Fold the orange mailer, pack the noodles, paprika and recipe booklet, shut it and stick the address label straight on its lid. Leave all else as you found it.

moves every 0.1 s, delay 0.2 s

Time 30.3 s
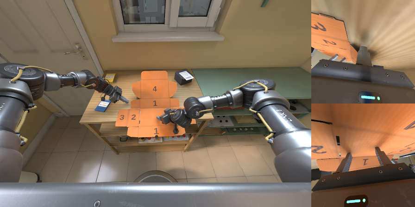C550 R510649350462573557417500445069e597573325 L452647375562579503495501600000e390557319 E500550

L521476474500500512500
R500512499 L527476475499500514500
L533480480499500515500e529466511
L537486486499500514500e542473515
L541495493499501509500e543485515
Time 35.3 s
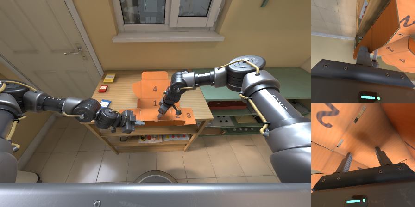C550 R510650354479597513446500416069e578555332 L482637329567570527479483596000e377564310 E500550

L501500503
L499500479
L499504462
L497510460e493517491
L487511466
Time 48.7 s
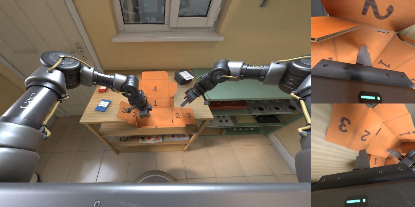C550 R542633357456590499440470426000e615547319 L488649349523596516492486599000e420551330 E500550

hold
hold
hold
R500502503
R500502504
hold
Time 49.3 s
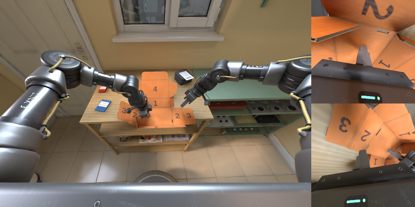C550 R542634357457590499440470426000e614548319 L489650349523596516492486599000e420551330 E500550

hold
hold
R509504481511485504500
R517506460522470508500
R523507447530463509500
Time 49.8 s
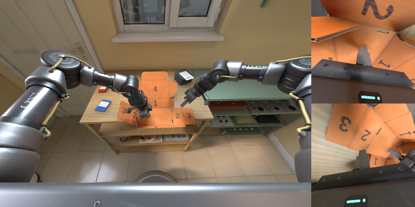C550 R542634357456590499441470425000e617548318 L489650349523596516492486599000e421551330 E500550

R522507446531465508500
R516512447525474507500e545517451
R509518450518484506500e534518457
R497522463510493504500e516520477
R486521479504498503500
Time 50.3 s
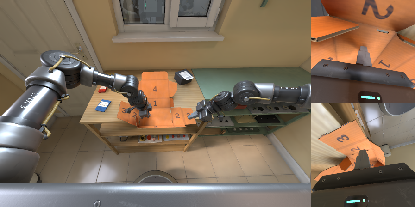C550 R551638331442581512491508401000e642555294 L488650349523596516492486599000e420551330 E500550

R479515497500499501500
R478507511498499498500
R481495525497498493500
R484487532495497489500
R480484534493496486500
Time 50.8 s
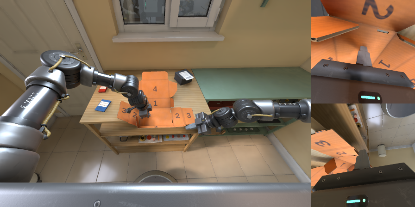C550 R544645325440579513495513401000e636560301 L488650349523596516492486599000e420551330 E500550

R474486531492495485500
R467489524493496486500e439472544
R463493517494497489500e441479536
R461499507496499493500e449490527
R460503499e457499520
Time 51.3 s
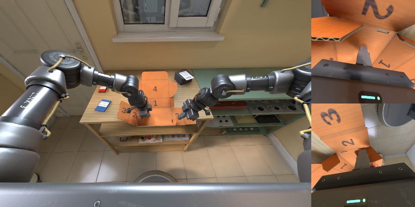C550 R532638338459591501504502400000e610546321 L489649349523596516492486599000e421551330 E500550

R463508491
R467510488
R475512485
R486508489
R511499504
